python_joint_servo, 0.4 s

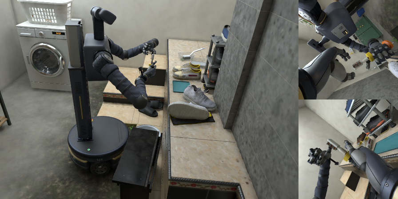R joints 50 38 -88 122 120 35 17, 429 83 854, 2 99 12, 99 -3 12, 0, tips 67 95 77, 21 55 94, 5 46 87, -12 45 82, -29 48 76. L joints 42 37 -22 97 142 -92 -147, 442 106 955, 16 -99 -2, 99 16 -2, 50, tips 15 -14 124, 23 -79 125, 6 -79 125, -10 -40 66, -22 -39 60. Torso joints 507. Base. Camera 78 -1542 1564, 19 83 -53, 98 -19 6
right.servo_j([0.872, 0.658, -1.543, 2.127, 2.098, 0.612, 0.300])
right.gripper.move(0.000)
right.move_thumb(0.067, 0.095, 0.077)
right.move_index(0.021, 0.055, 0.094)
right.move_middle(0.005, 0.046, 0.087)
right.move_ring(-0.012, 0.045, 0.082)
right.move_little(-0.029, 0.048, 0.076)
left.servo_j([0.734, 0.641, -0.381, 1.689, 2.482, -1.608, -2.559])
left.gripper.move(0.050)
left.move_thumb(0.015, -0.014, 0.124)
left.move_index(0.023, -0.079, 0.125)
left.move_middle(0.006, -0.079, 0.125)
left.move_ring(-0.010, -0.040, 0.066)
left.move_little(-0.022, -0.039, 0.060)
torso.move(0.507)
base.move(0.000, 0.000, 0.000)

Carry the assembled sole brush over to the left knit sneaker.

right.servo_j([0.874, 0.659, -1.543, 2.128, 2.101, 0.612, 0.297])
right.move_thumb(0.064, 0.095, 0.080)
right.move_index(0.022, 0.054, 0.090)
right.move_middle(0.005, 0.046, 0.083)
right.move_ring(-0.012, 0.045, 0.080)
right.move_little(-0.029, 0.048, 0.075)
left.move_thumb(0.015, -0.015, 0.124)
left.move_little(-0.021, -0.039, 0.059)
base.move(0.000, 0.000, 0.043)
